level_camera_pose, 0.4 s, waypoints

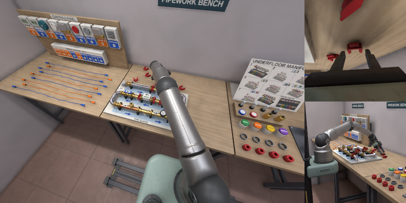R 160 677 716, 62 77 16, -24 0 97, 52. Base. Camera 708, 0 81 59, 100 0 0
R540669429562577516476500597052 B500500500

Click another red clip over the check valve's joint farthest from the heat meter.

R540673429562577516476500597052
